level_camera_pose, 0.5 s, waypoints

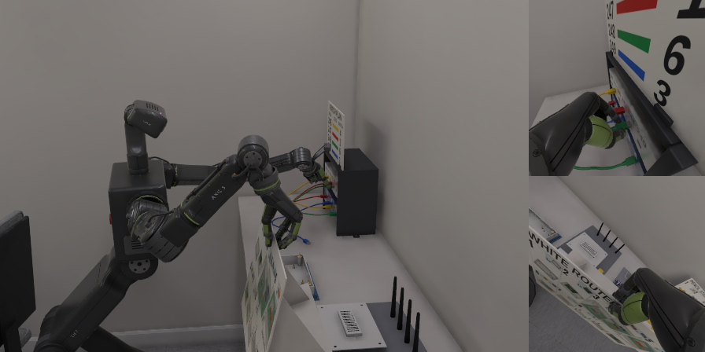R 15 531 1116, -27 96 -5, 94 27 20, 0, tips 15 36 124, 21 49 125, 4 48 124, -12 46 120, -28 48 109. L 237 720 2033, 55 83 10, 10 6 -99, 1, tips 16 -36 125, 16 -59 126, 7 -45 62, -10 -43 56, -22 -42 51. Base. Camera 905, -1 32 95, 100 2 0
R504633529473596495594527520000t500500500i500500500m500500500r500500500l500500500 L559680758555583510510506401001t500500500i500500500m500500500r500500500l500500500 B500500500

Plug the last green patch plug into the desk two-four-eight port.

Rt499527488i498482492m501496498r501496498 L562680758555583510509506401000t504471486i506531483l501501500
